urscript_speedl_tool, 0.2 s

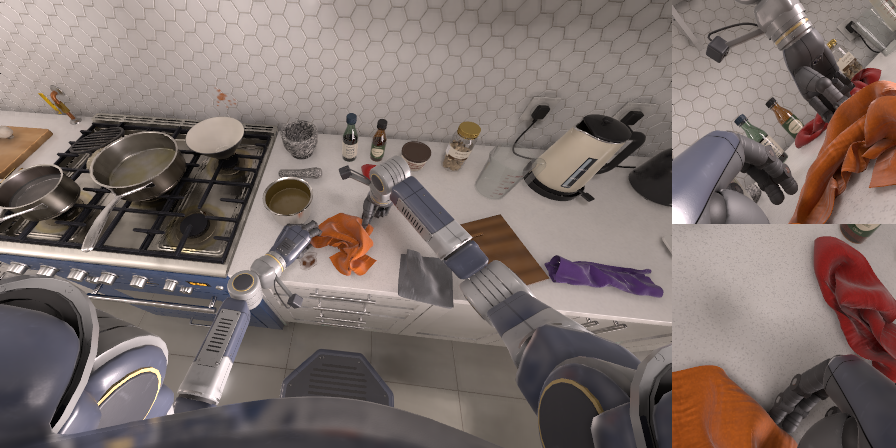R 88 640 416, -22 91 -36, 27 41 87, 20, tips 15 29 124, 23 63 125, 6 64 125, -10 40 66, -22 39 60. L -68 634 356, 30 76 58, -49 64 -59, 28, tips 15 -26 124, 24 -68 125, 6 -68 125, -10 -40 66, -21 -39 59. Base. Head 6 57. Camera 1095, 0 84 54, 100 0 0

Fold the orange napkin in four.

speedl(in_tool([0.001, -0.010, 0.007, 0.00, 0.00, 0.00]), a=5) # right
rq_move(222) # right
set_thumb([0.000, 0.013, 0.000]) # right
set_index([0.000, -0.005, 0.000]) # right
set_middle([0.000, -0.014, 0.000]) # right
set_ring([0.000, 0.000, 0.000]) # right
set_little([0.000, 0.000, 0.000]) # right
speedl(in_tool([0.007, -0.014, 0.014, 0.00, 0.00, 0.00]), a=5) # left
rq_move(195) # left
set_thumb([0.000, -0.012, 0.000]) # left
set_index([0.000, 0.005, 0.000]) # left
set_middle([0.000, 0.007, 0.000]) # left
set_ring([0.000, 0.000, 0.000]) # left
set_little([0.000, 0.000, 0.000]) # left
set_base([0.000, 0.000, 0.00])
set_head([0.00, 0.00])
